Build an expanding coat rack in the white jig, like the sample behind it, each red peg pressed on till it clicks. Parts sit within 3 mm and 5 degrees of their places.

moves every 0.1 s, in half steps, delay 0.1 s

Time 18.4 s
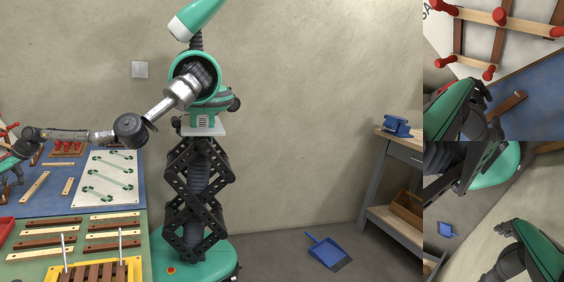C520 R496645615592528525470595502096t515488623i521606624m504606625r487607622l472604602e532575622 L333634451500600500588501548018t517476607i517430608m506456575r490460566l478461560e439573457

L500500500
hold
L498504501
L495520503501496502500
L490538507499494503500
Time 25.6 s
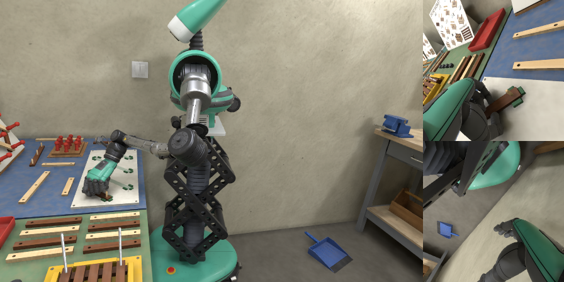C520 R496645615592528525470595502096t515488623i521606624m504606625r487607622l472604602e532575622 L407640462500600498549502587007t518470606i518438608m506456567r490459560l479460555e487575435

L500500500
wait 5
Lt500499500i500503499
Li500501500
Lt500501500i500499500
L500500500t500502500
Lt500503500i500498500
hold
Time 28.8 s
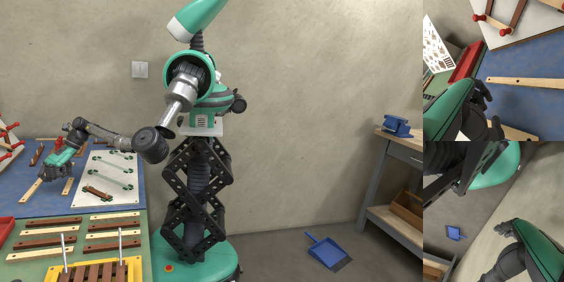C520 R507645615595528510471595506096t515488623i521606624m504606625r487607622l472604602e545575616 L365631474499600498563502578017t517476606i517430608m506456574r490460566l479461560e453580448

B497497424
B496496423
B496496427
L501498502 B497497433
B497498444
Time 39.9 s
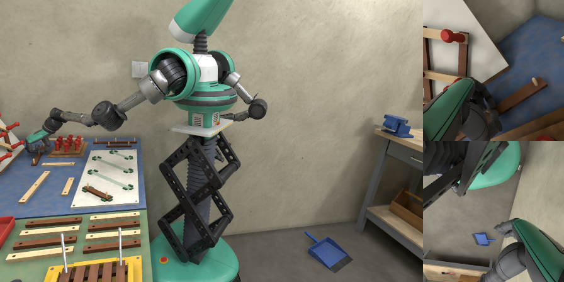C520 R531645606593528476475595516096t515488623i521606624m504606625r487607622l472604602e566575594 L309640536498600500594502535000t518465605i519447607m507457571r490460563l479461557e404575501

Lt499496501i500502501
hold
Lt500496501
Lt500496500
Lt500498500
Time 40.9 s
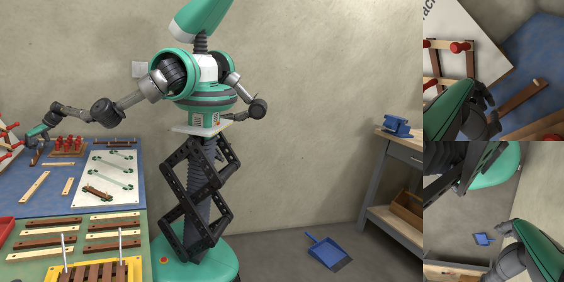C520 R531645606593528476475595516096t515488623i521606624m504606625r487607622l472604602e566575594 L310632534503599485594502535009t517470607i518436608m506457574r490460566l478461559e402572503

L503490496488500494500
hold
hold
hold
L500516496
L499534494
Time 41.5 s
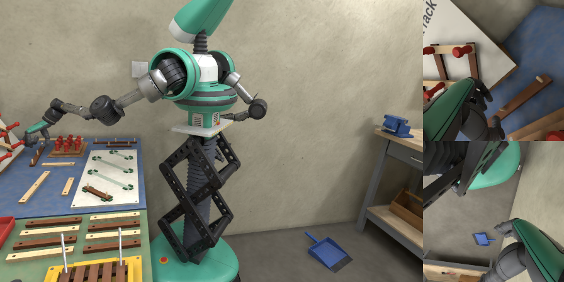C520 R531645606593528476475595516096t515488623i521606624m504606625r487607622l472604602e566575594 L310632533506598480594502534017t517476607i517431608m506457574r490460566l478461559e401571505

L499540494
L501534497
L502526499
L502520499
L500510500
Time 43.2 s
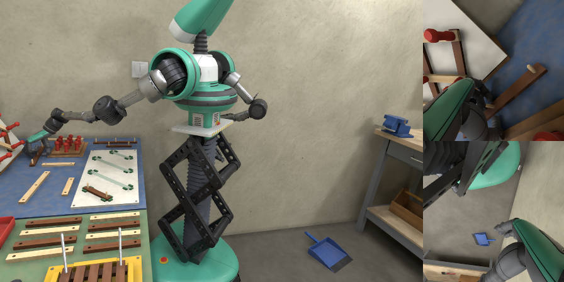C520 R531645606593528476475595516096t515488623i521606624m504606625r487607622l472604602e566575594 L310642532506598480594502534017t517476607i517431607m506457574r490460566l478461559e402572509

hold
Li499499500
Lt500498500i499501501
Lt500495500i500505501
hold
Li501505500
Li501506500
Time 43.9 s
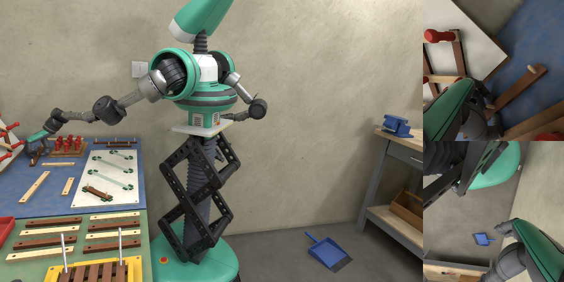C520 R531645606593528476475595516096t515488623i521606624m504606625r487607622l472604602e566575594 L310642532505598480594502534011t517471607i517434608m506457574r490460566l478461559e402572509

Lt501499500
Lt500498500i500505500
Lt500501500i500501500
Lt500499499i500502499m500500499r500500498l501500499
Lm501500497r500500497l501500498
Lt500497499i500504499
L500496500m500500497r500500497l500500497
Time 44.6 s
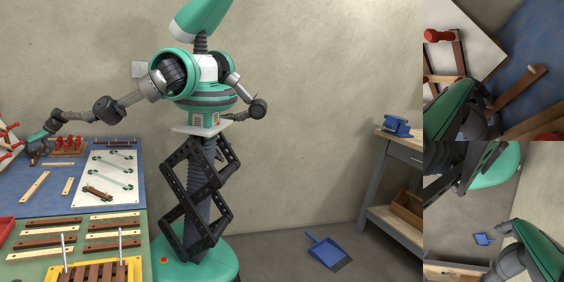C520 R531645606593528476475595516096t515488623i521606624m504606625r487607622l472604602e566575594 L310642532506598480594502534008t517470606i518438608m506457572r490460564l479461558e402572509

L500492500m500500497r500500497
L500486500m500500497
L500480500r500499498l500499499
L500474500t500499499m500499499
L502474499i501503498
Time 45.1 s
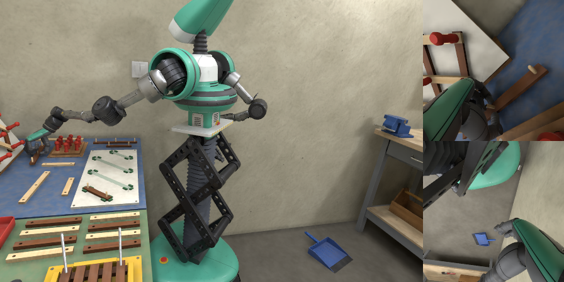C520 R531645606593528476475595516096t515488623i521606624m504606625r487607622l472604602e566575594 L310639532506598480594502534007t517470607i518439608m507457568r490460561l479460555e402572507

L502482499
hold
hold
L498474501
L500448500500502500500
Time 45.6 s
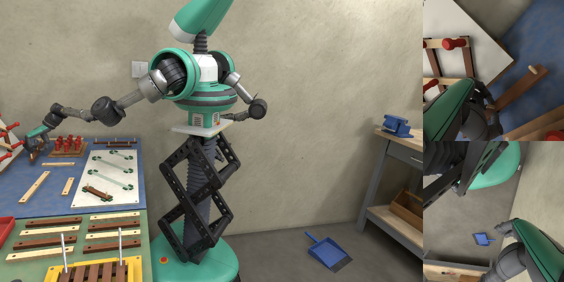C520 R531645606593528476475595516096t515488623i521606624m504606625r487607622l472604602e566575594 L310636532506598480594502535007t517470606i518439608m506456568r490459560l478460555e402572505

L503422492502508499500
L507414483504516498500
L513428472505526497500
L518452463506534495500
L520472459506538495500
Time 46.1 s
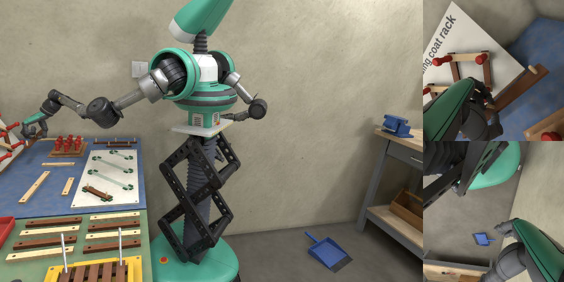C520 R531645606593528476475595516096t515488623i521606624m504606625r487607622l472604602e566575594 L312618529504598482598500521007t517470606i518439608m506456568r490459560l478460555e404571489

L519480460507538497500e523488418
L519486460507538497500
L519486460507540497500m500500499
L520486459505540497500
L520486459506538499500l500500499
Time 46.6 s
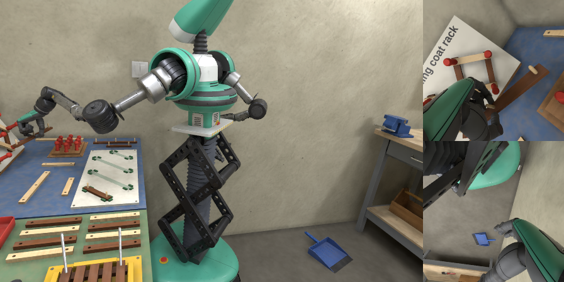C520 R531645606593528476475595516096t515488623i521606624m504606625r487607622l472604602e566575594 L317613519501599486599497486007t517470606i518439608m506456568r490459560l478460555e410568470

L520486459506538499500
L523488460506538499500
L523486460506538499500
L524488462506538499500
L527490463504538500500
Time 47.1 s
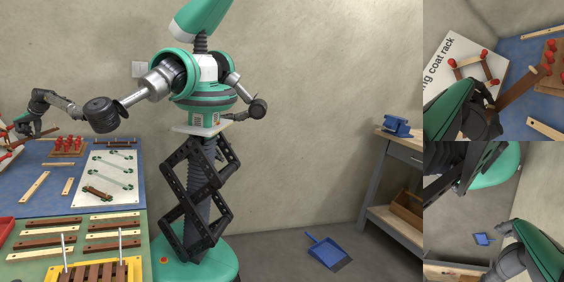C520 R531645606593528476475595516096t515488623i521606624m504606625r487607622l472604602e566575594 L323610509498600491589497454007t517470606i518439608m507456567r490459560l478460554e417560456

L529492464504540498500
L532490465504540500500
L533492467504538500500
L535494468503538501500
L537494467503538501500
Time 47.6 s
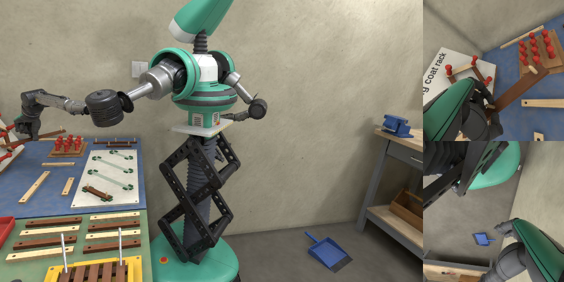C520 R531645606593528476475595516096t515488623i521606624m504606625r487607622l472604602e566575594 L331608500495600495567499426007t517470606i518439608m507456567r490459560l478460554e423551447

L540494468503538501500
L543496469503538501500
L543498470503538501500e513436481
L542498478501536502500e499402489
L542498478502536504500e489388501
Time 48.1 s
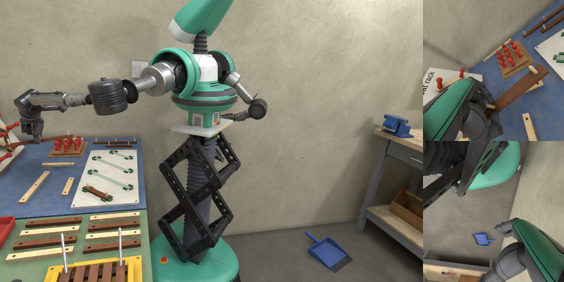C520 R531645606593528476475595516096t515488623i521606624m504606625r487607622l472604602e566575594 L341607493492600500538503408007t517470606i518439608m507456567r490459560l478460554e427535442

L546498476502536504500e497414504
L551500473502538504500e507444501
L557500475500538504500
L561504475499538503500
L563502479499540503500e521482492
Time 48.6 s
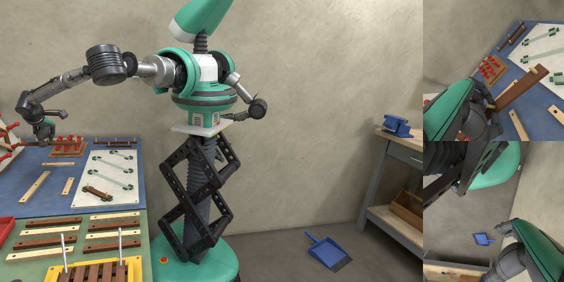C520 R531645606593528476475595516096t515488623i521606624m504606625r487607622l472604602e566575594 L354607488489599504506505400007t517470606i518439608m507456567r490459560l478460554e428519442

L568506485500540504500e526486490
L574510489500540504500e524486491
L587516492500538504500e527480492
L597520498498538505500e535478490
L604526510497534504500e536476492
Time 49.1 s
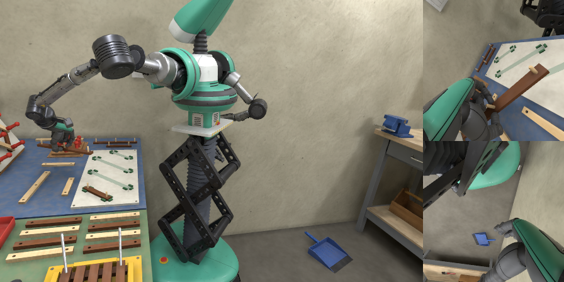C520 R531645606593528476475595516096t515488623i521606624m504606625r487607622l472604602e566575594 L373609484486599509472505404007t517470606i518439608m507456567r490459560l478460554e436514439

L607528520499526503500e533476495
L605536525499520503500e531484494
L601544527499518503500
L579560522498514501500
L551582513500508500500
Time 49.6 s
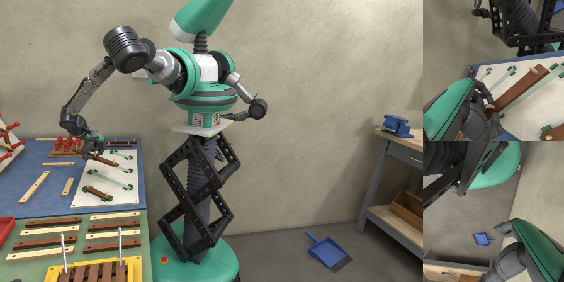C520 R531645606593528476475595516096t515488623i521606624m504606625r487607622l472604602e566575594 L400618489484598511452502412007t517470606i518439608m507456567r490459560l478460554e442511438

L523584507
L506568504
L501542502
L500520500
hold
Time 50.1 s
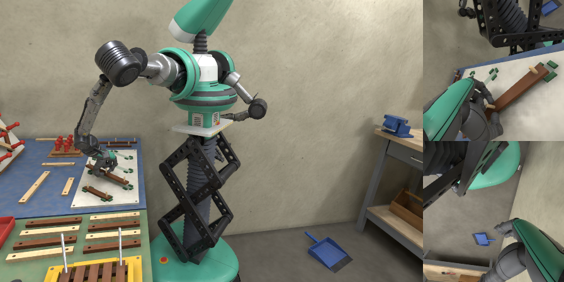C520 R531645606593528476475595516096t515488623i521606624m504606625r487607622l472604602e566575594 L404635491484598512451503413007t517470606i518439608m507456567r490459560l478460554e436521438

hold
hold
L510500502498500496500
L520500504499500494500
L516500506
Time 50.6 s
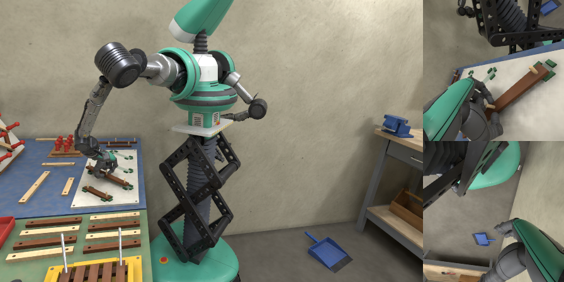C520 R531645606593528476475595516096t515488623i521606624m504606625r487607622l472604602e566575594 L406635491486598511450503413007t517470606i518439608m507456567r490459560l478460554e436520438

L505500502499500498500
hold
L500498500
hold
L500502500
L500506500
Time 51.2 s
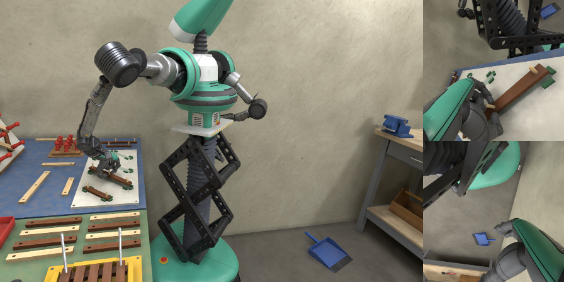C520 R531645606593528476475595516096t515488623i521606624m504606625r487607622l472604602e566575594 L407635491487599511451503413007t517470606i518439608m507456567r490459560l478460554e436520438

L500508500
L499508498
L499508498
L500508500
L501508502
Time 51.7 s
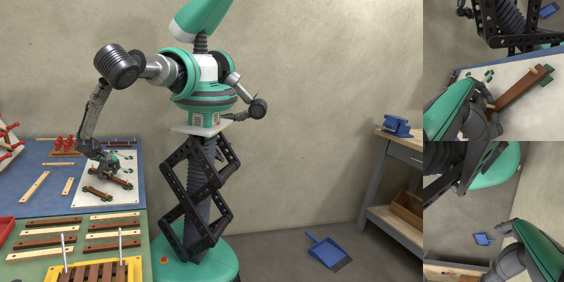C520 R531645606593528476475595516096t515488623i521606624m504606625r487607622l472604602e566575594 L407637491487599511450503413007t517470606i518439608m507456567r490459560l478460554e435522438

L500508500
L500510500
L500508500
L500506500
L500498500
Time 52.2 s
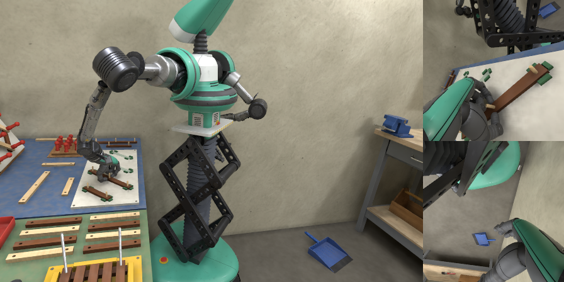C520 R531645606593528476475595516096t515488623i521606624m504606625r487607622l472604602e566575594 L407639491487599511450503413007t518470606i518439607m507456567r490459560l478460554e435524438

hold
L500500500
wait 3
Li500502500l500500501
Lt500499500i500501500l500500501
Lt500501500i500499500l500500499
Lt500502500i500498500l500500499
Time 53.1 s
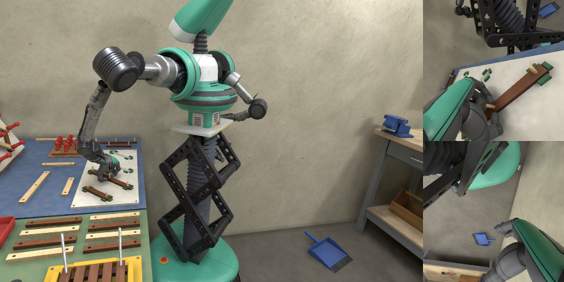C520 R531645606593528476475595516096t515488623i521606624m504606625r487607622l472604602e566575594 L407639491487599511450503413009t517471606i518437608m507456567r490459560l478460554e435523438

Lt500503500i500498500
L500500500i500498500
L499492503t500504500i500496500
L499470507501498502500i499493500m500500503r500500502l500500502
L494450525m500501505r500501503
L487442557500496500500t499501500i499497500m500500505r500502503
L481444585501494497500m500500504r500501503l500500502
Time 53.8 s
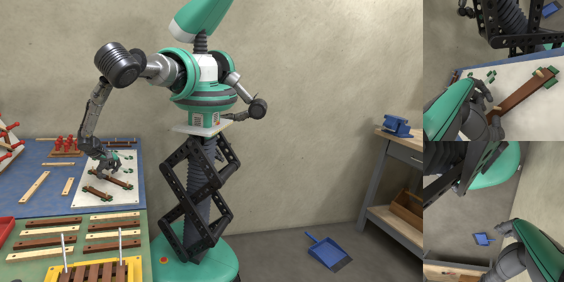C520 R531645606593528476475595516096t515488623i521606624m504606625r487607622l472604602e566575594 L406632495486598511451503413017t518475606i517430608m506457571r490460562l478460555e436519438

L477450600501490497500
L475458605502488495500
L477466609502486495500m500500501r500499502l501501503
L476474611502482495500
L476480613502478495500
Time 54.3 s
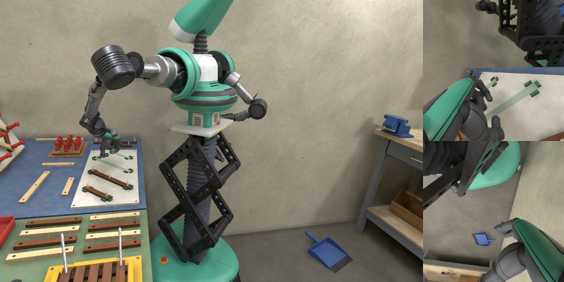C520 R531645606593528476475595516096t515488623i521606624m504606625r487607622l472604602e566575594 L401622520489599509460504408017t517476607i517430608m506456574r490460565l478460558e430527440

L475486614501474493500
L475492614501472493500
L475500614501470493500
L475504614499468494500
L476512611498466492500
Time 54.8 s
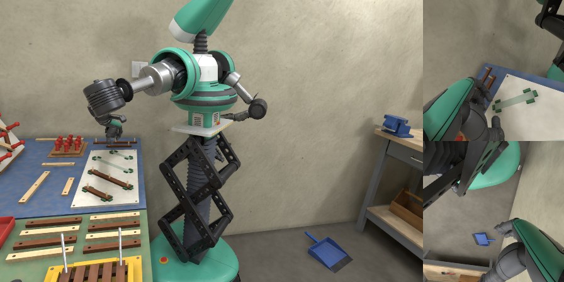C520 R531645606593528476475595516096t515488623i521606624m504606625r487607622l472604602e566575594 L394620549493599507483505402017t517476607i517430608m506456574r490460566l479461560e420553450

L477520609498464492500
L478528603498462492500
L479534596497462493500
L482536584497466495500
L487536561496474497500
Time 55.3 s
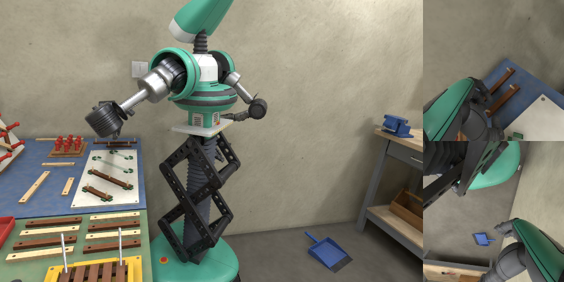C520 R531645606593528476475595516096t515488623i521606624m504606625r487607622l472604602e566575594 L388626576498600503515503401017t517476607i517430608m506456574r490460566l479461560e413574472

L493532537497484499500
L498520514
L501508502500498500500
hold
hold
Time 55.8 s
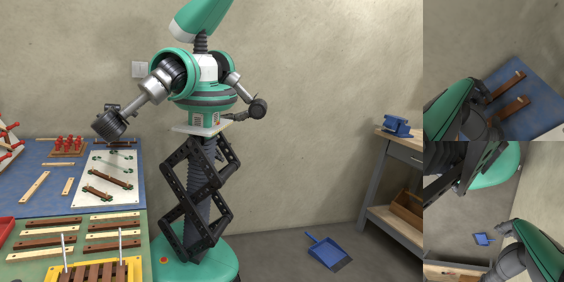C520 R531645606593528476475595516096t515488623i521606624m504606625r487607622l472604602e566575594 L387631583499600501525501403017t517476607i517430608m506456574r490460566l479461560e414578477

L500518500
L500536500
L500544500
L500540500502500499500
L499532498
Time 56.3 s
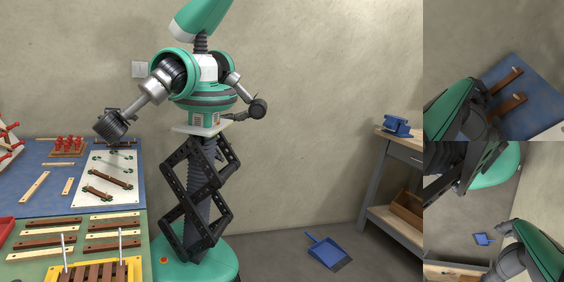C520 R531645606593528476475595516096t515488623i521606624m504606625r487607622l472604602e566575594 L387638583500600501525501403017t517476607i517430608m506456574r490460566l479461560e415580478

L502524499
hold
L500504500
hold
Lt501495500i500505500
hold
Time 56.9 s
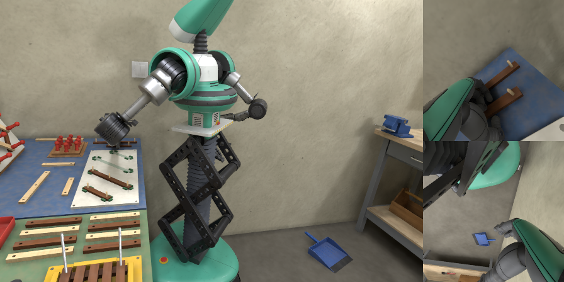C520 R531645606593528476475595516096t515488623i521606624m504606625r487607622l472604602e566575594 L387642583500600502525502403017t517476606i517430608m506456574r490460566l479461560e416581479

Li501505500
Li500505500
Lt500499500i501505500
Lt500499500i501505500
Li500501500
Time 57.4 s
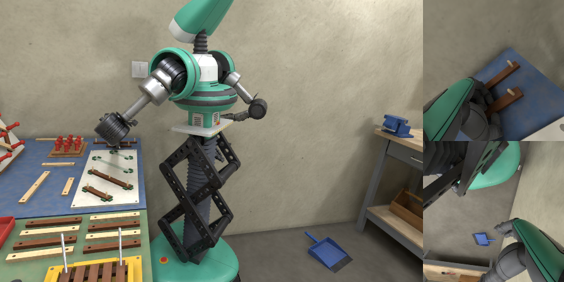C520 R531645606593528476475595516096t515488623i521606624m504606625r487607622l472604602e566575594 L387642583500600502525502403009t518471607i518438608m507456574r490460566l479461560e416581479

Lt500499499i500502499m500500499r500500499l500500499
L500498500m500500497r500500497l500500497
L500494500t500497499i500504499
L500486500m500500497r500500497
L500480500m500500497r500500497l501499498
